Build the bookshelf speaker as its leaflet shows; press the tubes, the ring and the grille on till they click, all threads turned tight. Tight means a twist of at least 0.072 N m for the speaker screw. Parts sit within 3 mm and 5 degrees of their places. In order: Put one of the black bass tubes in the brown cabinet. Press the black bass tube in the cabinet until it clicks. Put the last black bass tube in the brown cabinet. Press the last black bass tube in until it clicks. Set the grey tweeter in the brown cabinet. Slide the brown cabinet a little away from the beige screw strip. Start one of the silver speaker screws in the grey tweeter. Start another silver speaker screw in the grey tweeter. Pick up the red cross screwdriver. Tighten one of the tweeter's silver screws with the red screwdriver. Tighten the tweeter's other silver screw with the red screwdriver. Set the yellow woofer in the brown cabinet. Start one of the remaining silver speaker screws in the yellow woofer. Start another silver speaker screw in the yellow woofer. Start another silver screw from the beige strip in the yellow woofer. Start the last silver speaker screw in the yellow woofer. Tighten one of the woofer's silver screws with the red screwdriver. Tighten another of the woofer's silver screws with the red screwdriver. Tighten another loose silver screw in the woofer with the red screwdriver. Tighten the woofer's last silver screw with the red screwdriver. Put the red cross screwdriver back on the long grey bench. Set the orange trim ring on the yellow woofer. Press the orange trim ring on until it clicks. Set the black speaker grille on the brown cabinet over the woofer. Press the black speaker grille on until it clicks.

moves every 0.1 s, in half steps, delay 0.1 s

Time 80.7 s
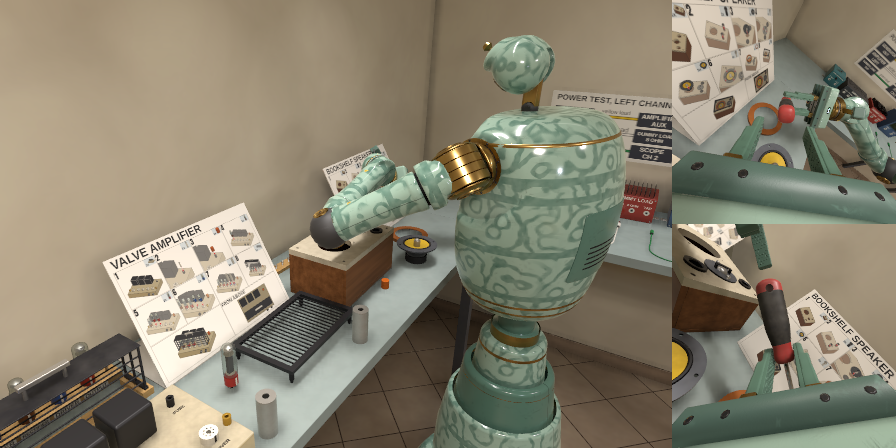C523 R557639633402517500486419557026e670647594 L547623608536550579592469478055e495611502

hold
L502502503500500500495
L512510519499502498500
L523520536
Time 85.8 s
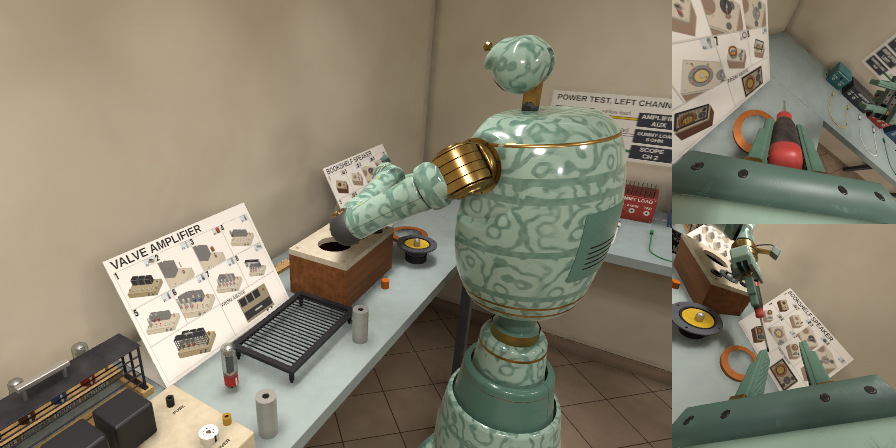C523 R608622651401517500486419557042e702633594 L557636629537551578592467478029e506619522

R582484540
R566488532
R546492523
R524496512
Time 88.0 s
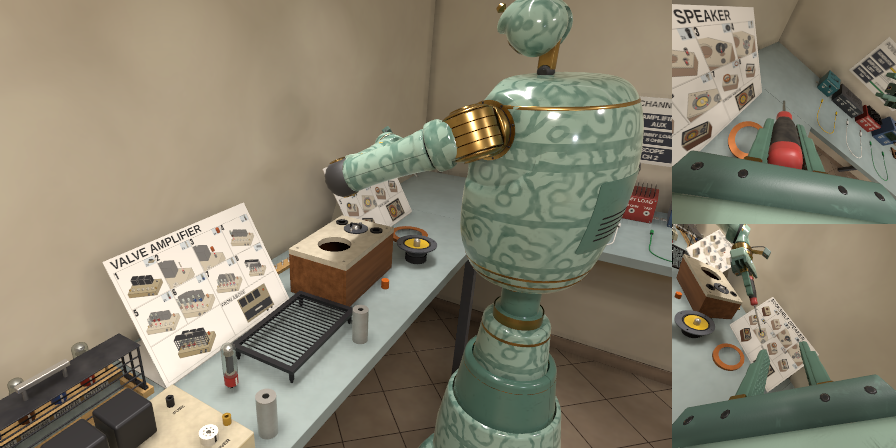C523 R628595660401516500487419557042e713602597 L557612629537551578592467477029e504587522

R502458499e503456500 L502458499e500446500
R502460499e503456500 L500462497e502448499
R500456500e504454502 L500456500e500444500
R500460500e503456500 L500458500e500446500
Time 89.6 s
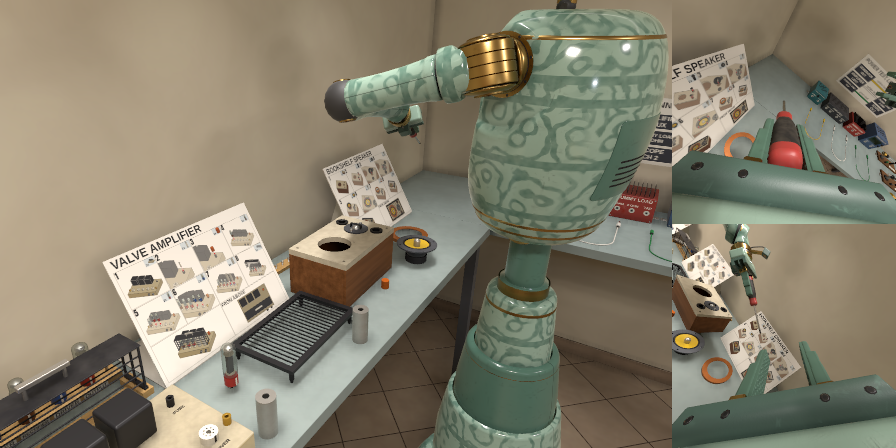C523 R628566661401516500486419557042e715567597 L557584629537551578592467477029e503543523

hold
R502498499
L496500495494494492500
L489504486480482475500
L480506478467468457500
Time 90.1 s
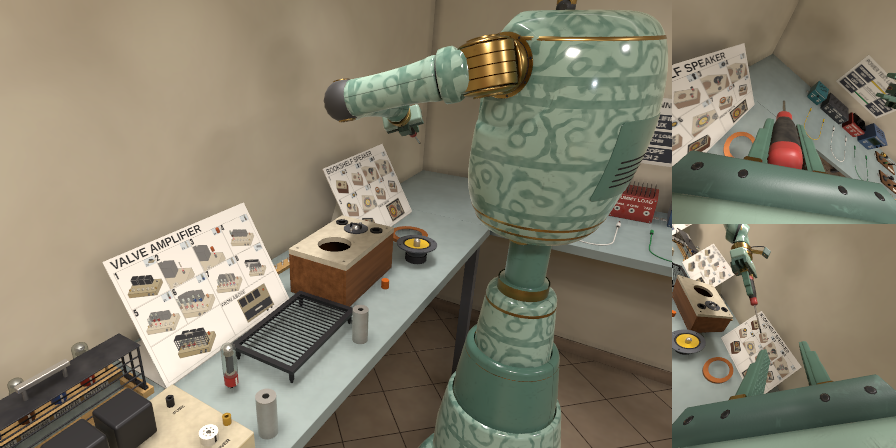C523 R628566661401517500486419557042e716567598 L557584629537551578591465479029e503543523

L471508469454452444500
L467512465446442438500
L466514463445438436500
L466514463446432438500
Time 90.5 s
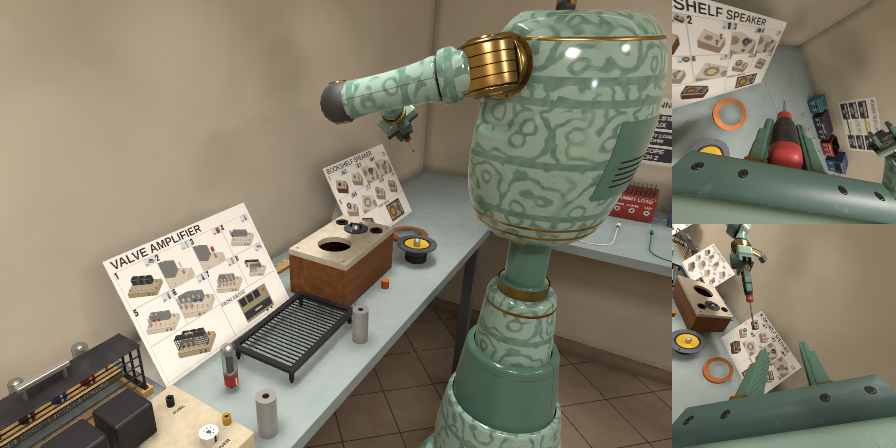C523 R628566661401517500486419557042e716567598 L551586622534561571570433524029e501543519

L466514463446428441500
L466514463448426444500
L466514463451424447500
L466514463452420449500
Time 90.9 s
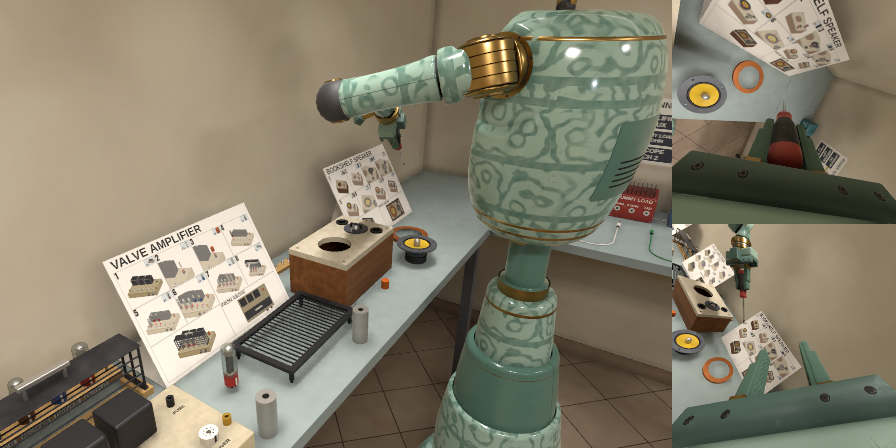C523 R628566661401517500486419557042e716567598 L544589614529574561511434575029e499541515

L465514461453418450500
L465514461454416454500
L465514461455412459500e493470498
L466514463458410462500
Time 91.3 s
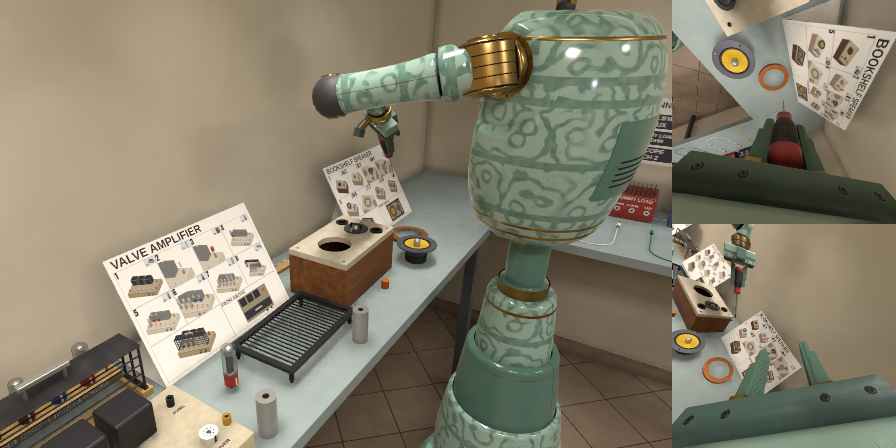C523 R628566661401517500486419557042e716567598 L536593606524584549443471577029e497538512

L466512463460408465500
L465514461461406470500
L465514461462404471500
L465512461466402476500
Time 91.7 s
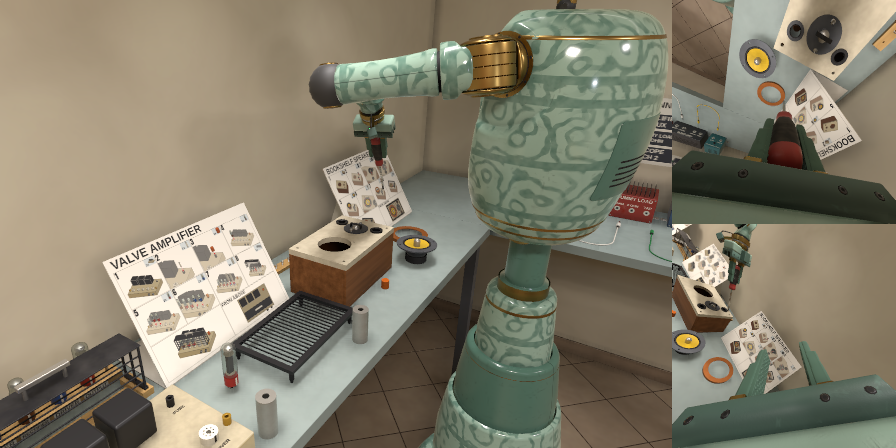C523 R628566661401517500486419557042e716567598 L529596598517592536403509523029e496533511

L465512461467402480500
L466512460466400483500
L465510461469398486500e499470506
L466510463473398491500e499468506
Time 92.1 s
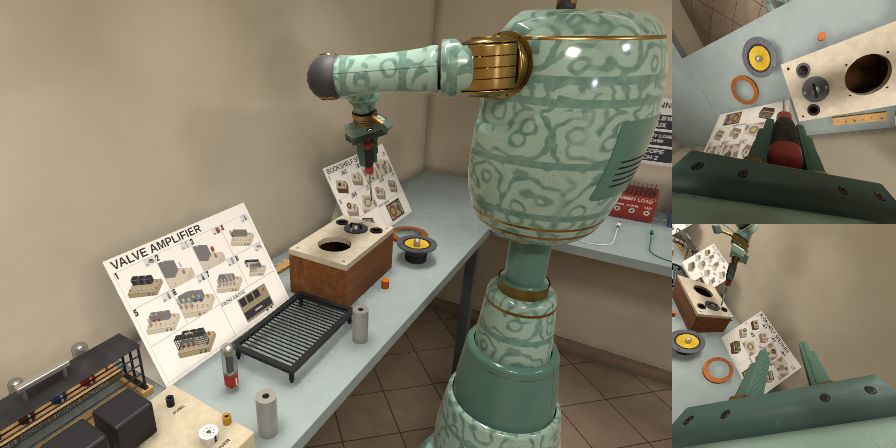C523 R628566661401517500486419557042e716567598 L521599589510597521417520449029e495528511

L465512461474398495500
L468516462477402500500
L471522467481414502500
L479532476487432503500
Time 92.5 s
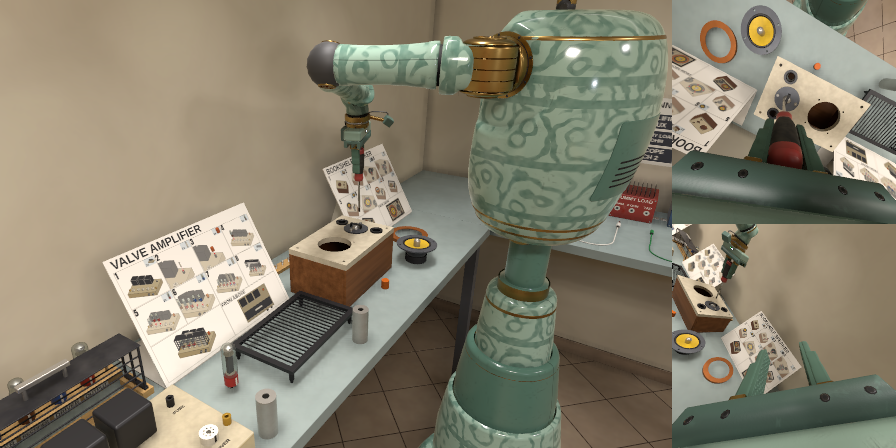C523 R628566661401517500486419557042e716567598 L513602581503600507477507403029e495522512

L488542484492460503500
L495538494497482502500
L499520498
hold
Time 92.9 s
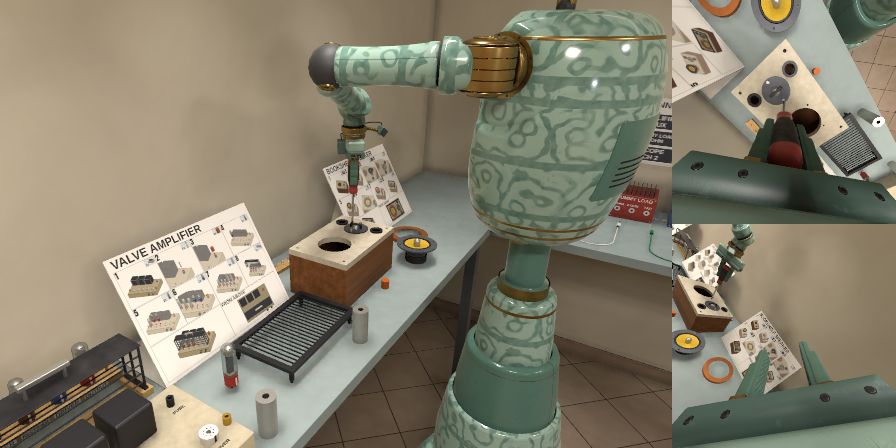C523 R628566661401517500486419557042e716567598 L510610578500600500511500401029e496524514

hold
hold
L499502498
L497504500
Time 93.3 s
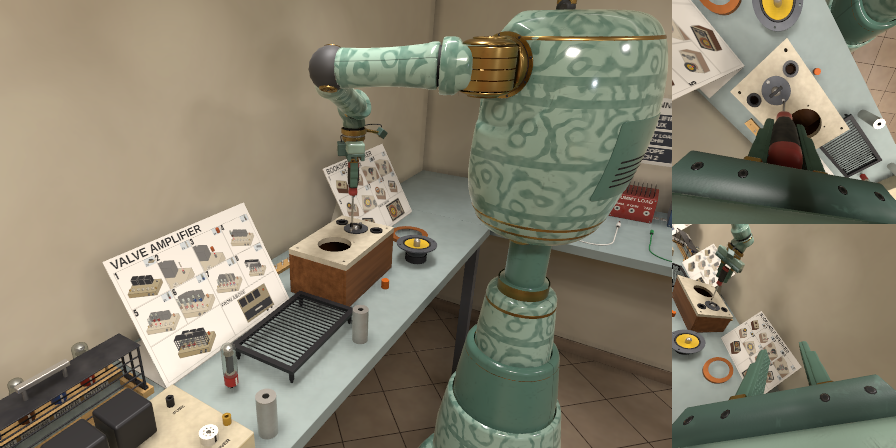C523 R628566661401517500486419557042e716567598 L510611578500600500511500401029e496525514

L497506500
L500506500
L500506500
L500504500
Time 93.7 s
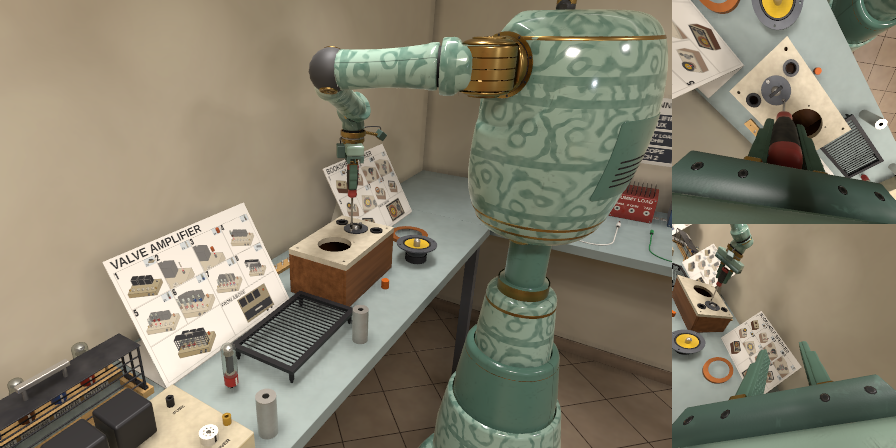C523 R628566661401517500486419557042e716567598 L510612578500600500511500401029e496526514

L500504500
L502504499499500498500
L500498500500500500500
hold
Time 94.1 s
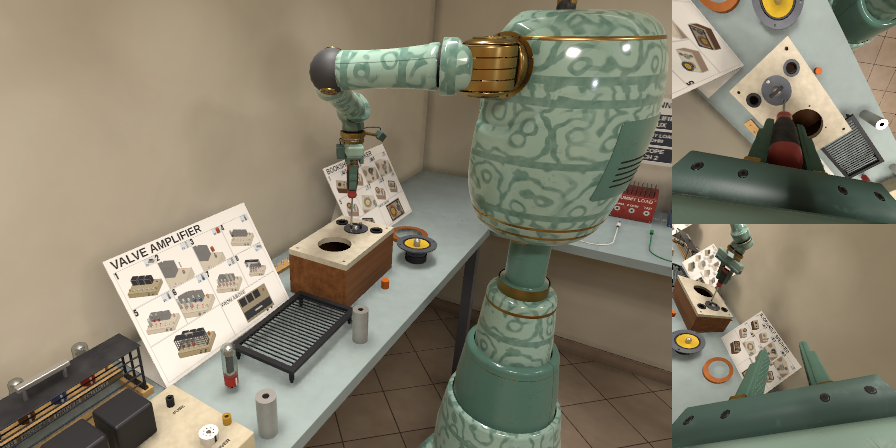C523 R628566661401517500486419557042e716567598 L510613578500600500511500401029e496526514

hold
L502500499
hold
hold
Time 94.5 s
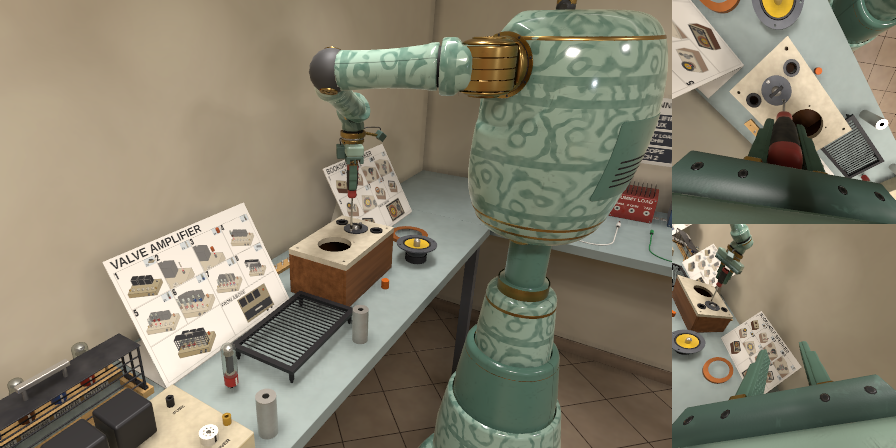C523 R628566661401517500486419557042e716567598 L510613578500600500511500401029e496526514

L502500499
L500502500499506498500
L500502500499536498500
L502504499500570500500
L502504499500598500500
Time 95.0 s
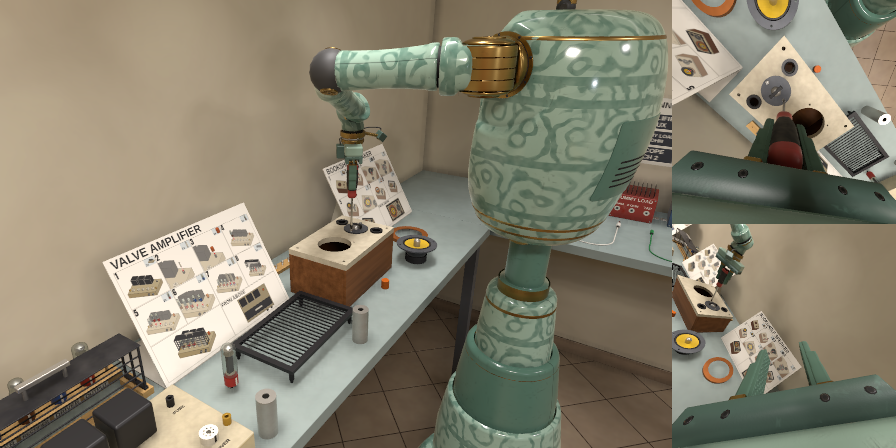C523 R628566661401517500486419557042e716567598 L509613578500600500500500400029e496526514

L502504499500612500500
L500504500499618498500
L500504500499620498500
L502502499500620500500
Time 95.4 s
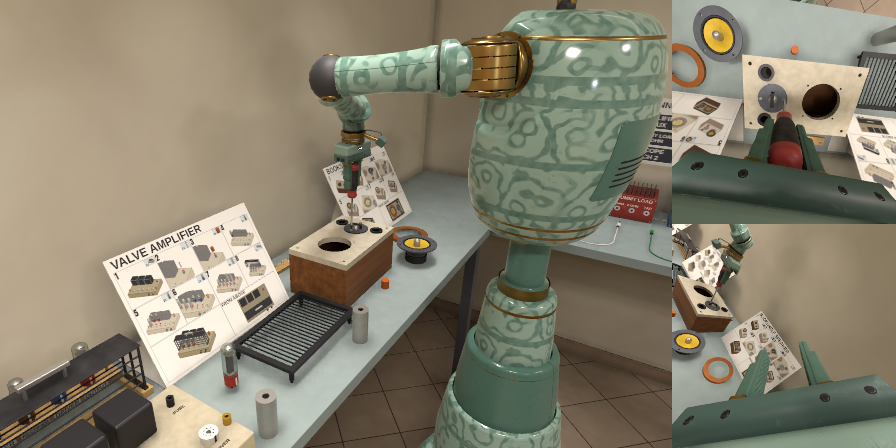C523 R628566661401517500486419557042e716567598 L510613578500600500429500430029e496530513

L503502500500618500500
L502502499500618500500
L502502499500618500500
L502502499500618500500e500508497
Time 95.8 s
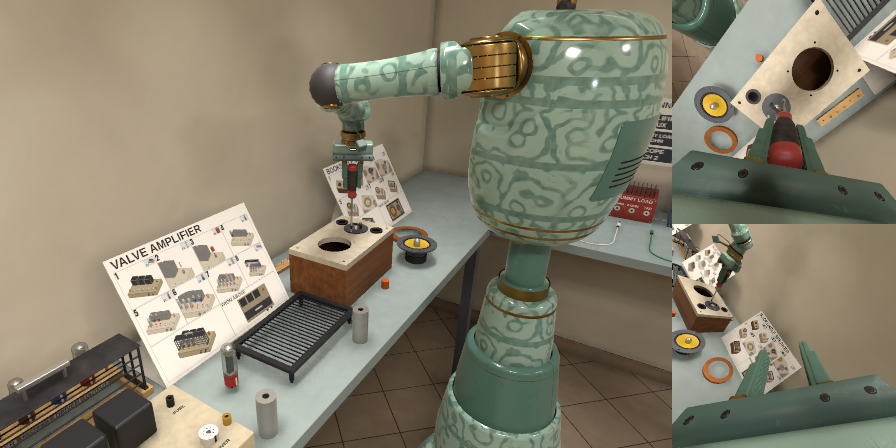C523 R628566661401517500486419557042e716567598 L510613578500600500401500511029e496534512

L504502499498620501500
L504502499498618501500
L500502497500618500500
L502500496500618500500
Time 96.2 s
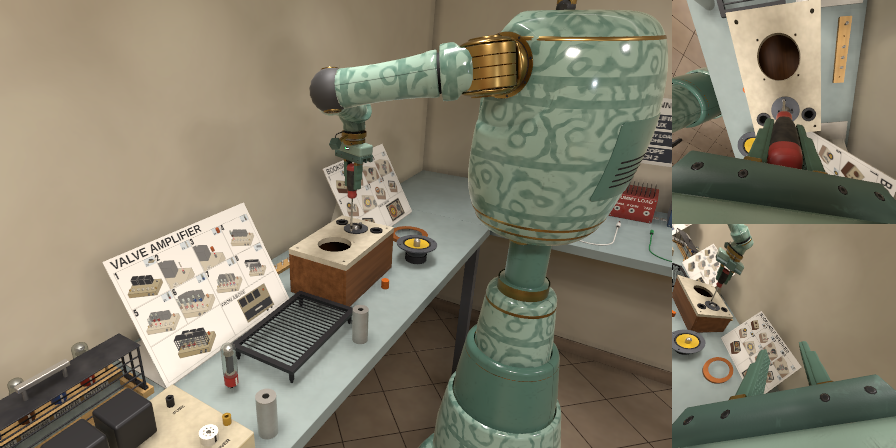C523 R628566661401517500486419557042e716567598 L510613578500600500446500584029e496536511

L500500497500618500500
L500500497500618500500
L500500497500618500500
L499500498500618500500
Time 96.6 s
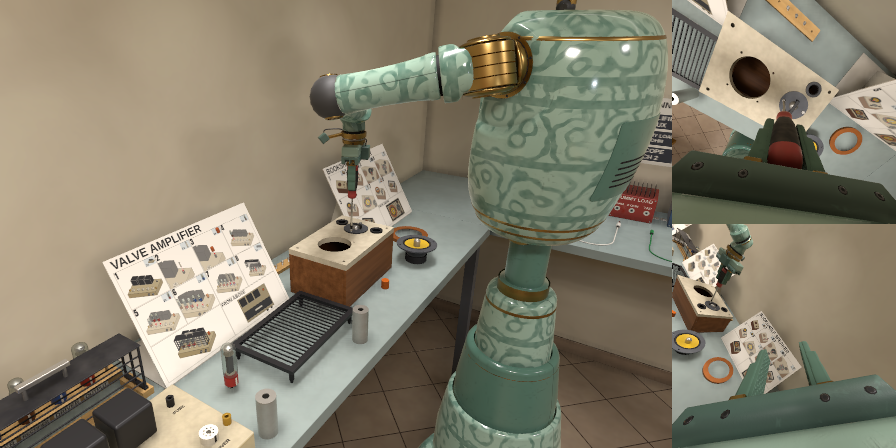C523 R628566661401517500486419557042e716567598 L510613578500600500531500595029e496539510

L499500498500618500500
L499500498500618500500
L500500500500614500500e502506499
L500500500500594500500
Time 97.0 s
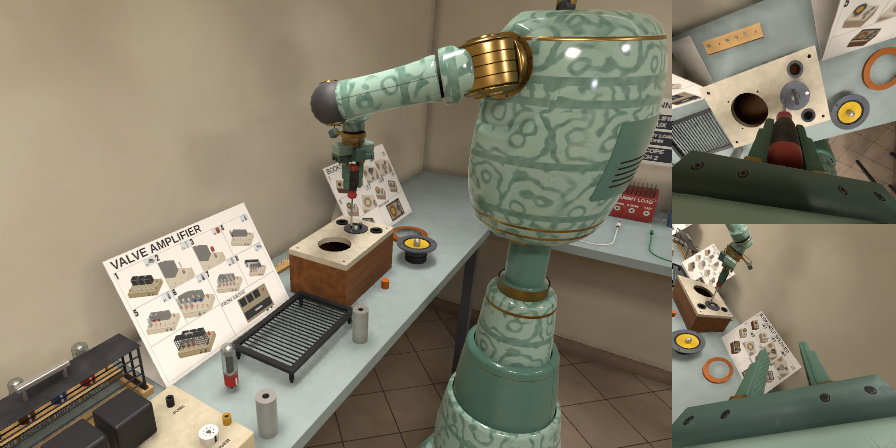C523 R628566661401517500486419557042e716567598 L510613577500600500594500535029e497542508

L502500499501568502500
L500494500500536500500
L501488502500504500500
L503490500500460500500
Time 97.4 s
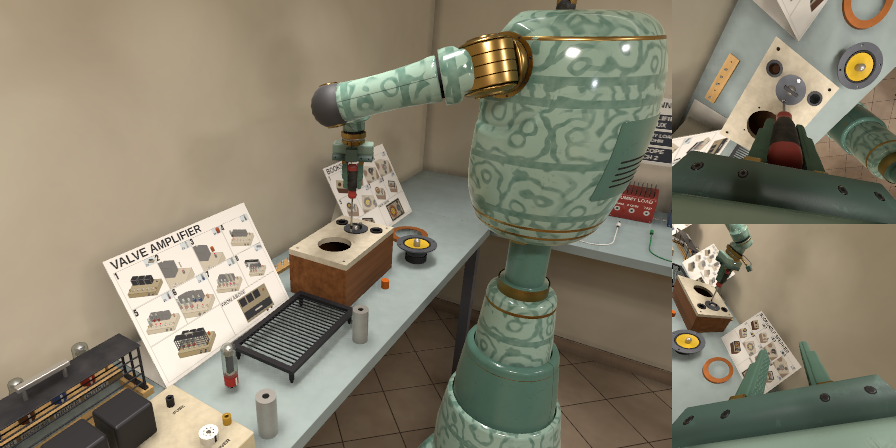C523 R628566661401517500486419557042e716567598 L510613577500600500599500483029e497543508

L502496499500420500500
L500498497502394499500
L500498497502386499500
L501498502500384500500e498482507
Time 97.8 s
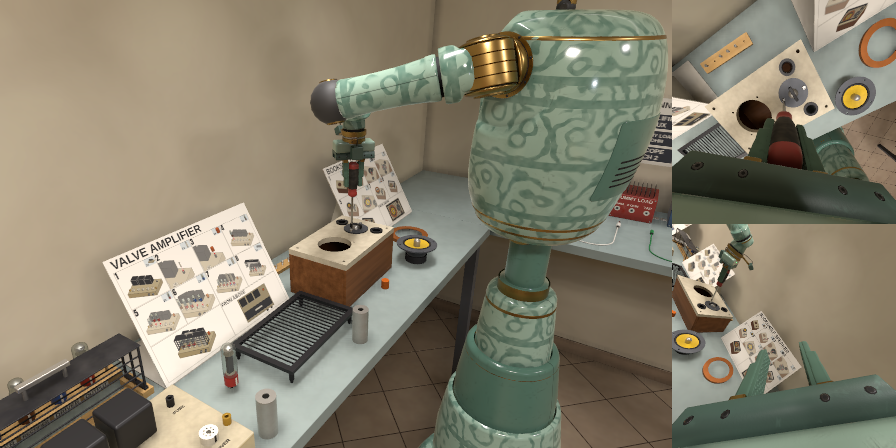C523 R628566661401517500486419557042e716567598 L510612577500600500594500534029e496541508

L500498503499382498500
L500498503499382498500
L503500500500382500500
L502500499500380500500
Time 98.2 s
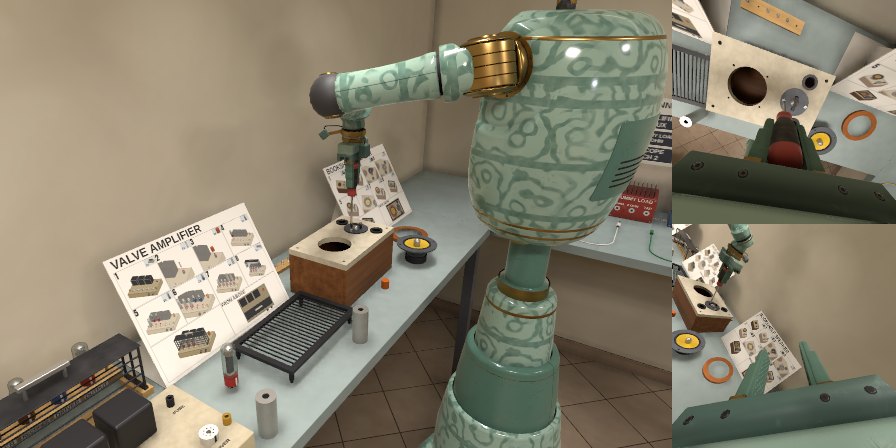C523 R628566661401517500486419557042e716567598 L510612578501600500534500594029e496538510

L500498500500382500500
L498498501499382498500
L500498503500382500500e499482506
L500500500500382500500
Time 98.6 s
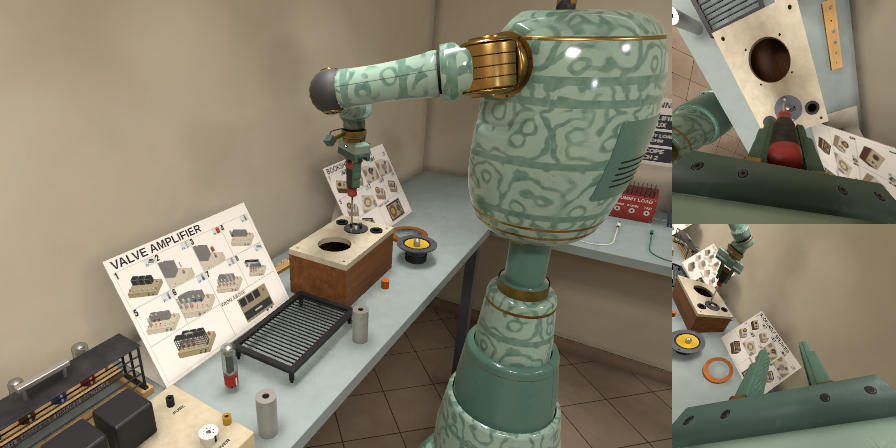C523 R628566661401517500486419557042e716567598 L510612578500600500448501585029e496535511

L499498498500382500500
L498498497502380499500
L499498496502382499500
L502498499500382500500e500480510
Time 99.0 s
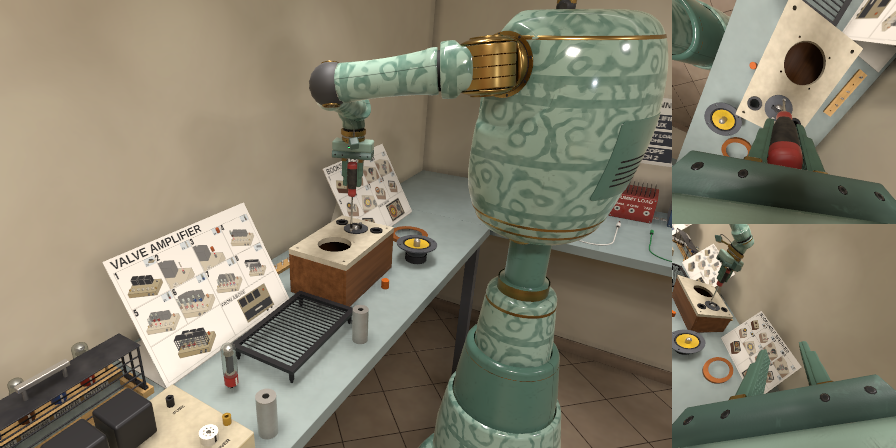C523 R628566661401517500486419557042e716567598 L510612578500600500401500513029e496532512

L500500500499382498500
L500498500500382500500
L498498497502384499500
L498498497502396499500
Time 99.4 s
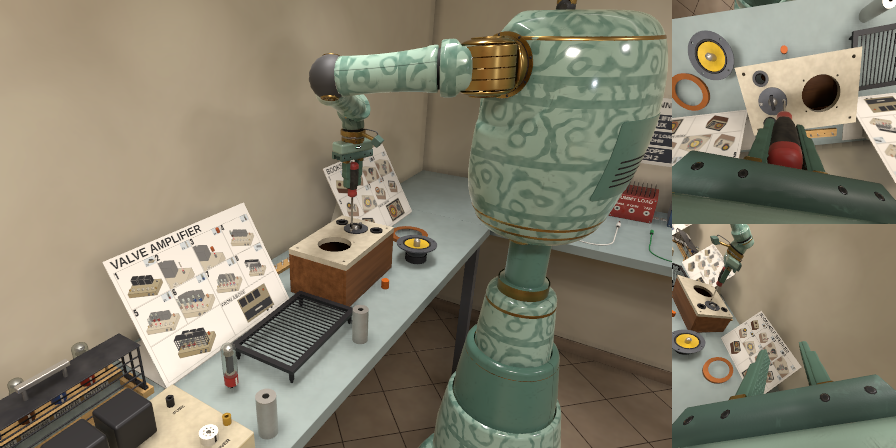C523 R628566661401517500486419557042e716567598 L510612578500600500427500431029e496529513

L502500499500414500500
L502498499500448500500
L501498502500482500500
L500500500500496500500
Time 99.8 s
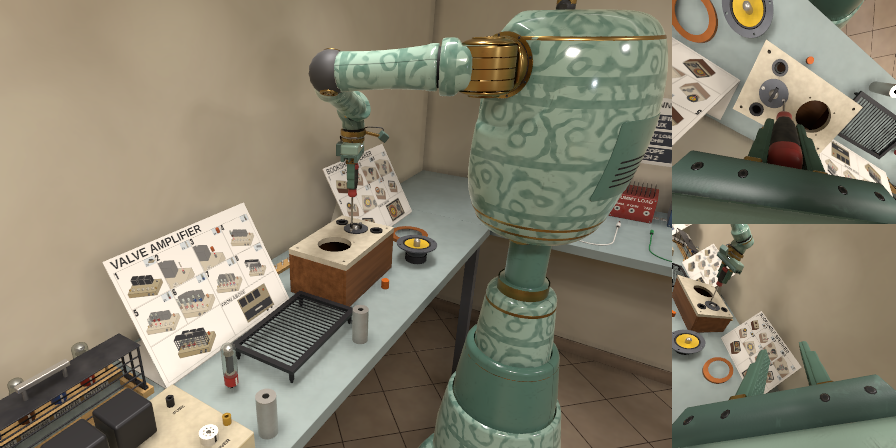C523 R628566661401517500486419557042e716567598 L510612578500600500481500402029e496526514

L500500497
hold
hold
L500506500
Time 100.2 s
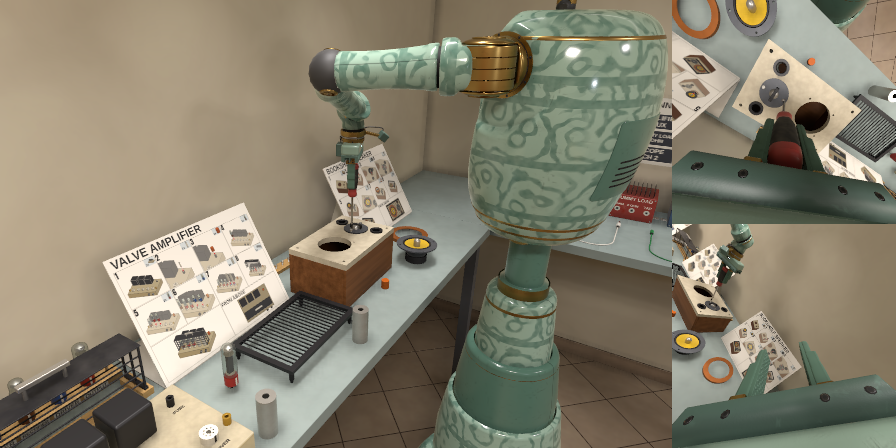C523 R628566661401517500486419557042e716567598 L510612578500600500483500402029e496526514

L500512500500508500500
L500508500500542500500
L500502497500580500500
L500502497500604500500e499510496
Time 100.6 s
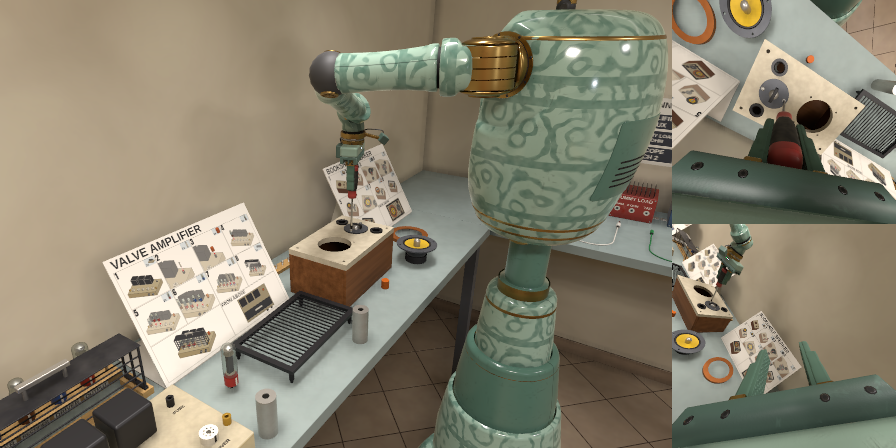C523 R628566661401517500486419557042e716567598 L510613578500600500470500405029e496528514

L503502500498616501500
L502502499498620501500
L501502502497620500500
L501502502497620500500
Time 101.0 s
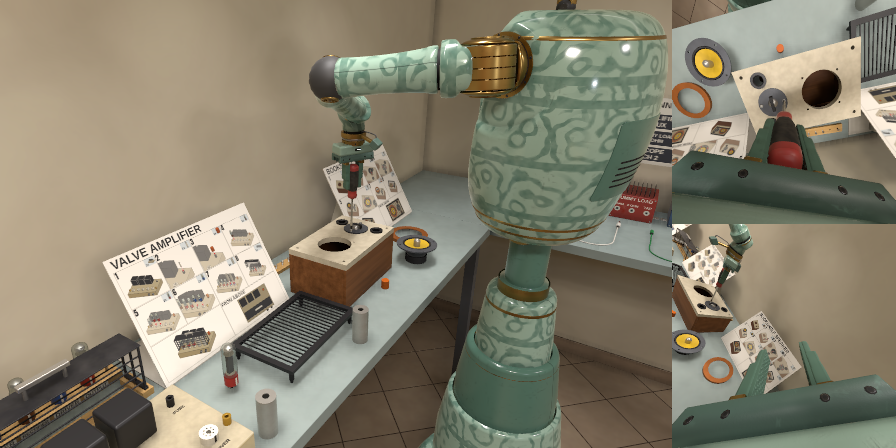C523 R628566661401517500486419557042e716567598 L510613578500600501409500458029e496530513

L500502497500618500500
L502502496500618500500
L500502497500620500500
L502502499498620501500
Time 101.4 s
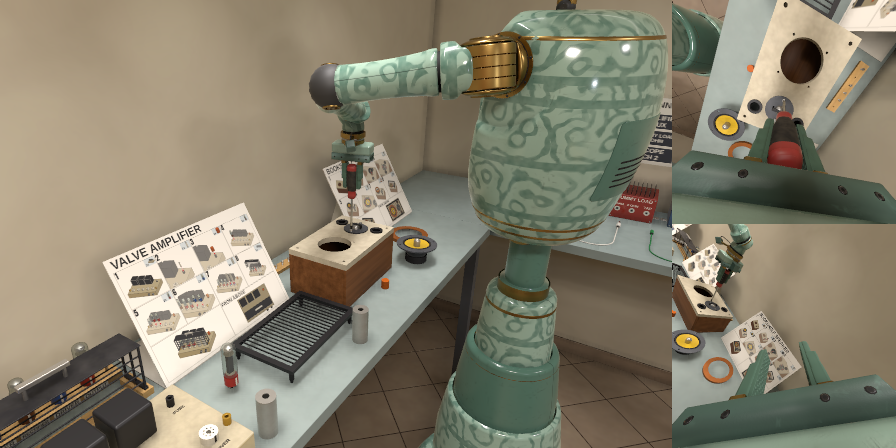C523 R628566661401517500486419557042e716567598 L510613578500600500410500544029e496534511

L502502499498620501500e502508499
L499502496500618500500
L499502496500618500500
L502502499498620501500
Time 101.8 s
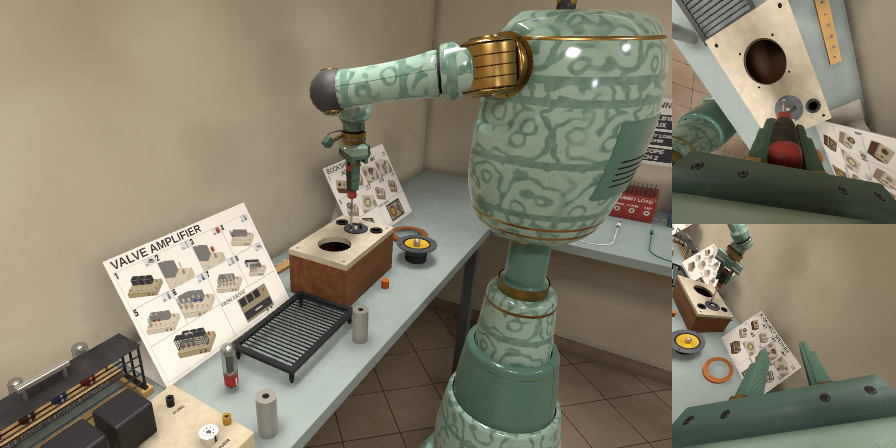C523 R628566661401517500486419557042e716567598 L510613578501600500477500597029e496536510

L500502497500620503500
L498502497500618500500
L498502497500618500500
L500502497500620503500
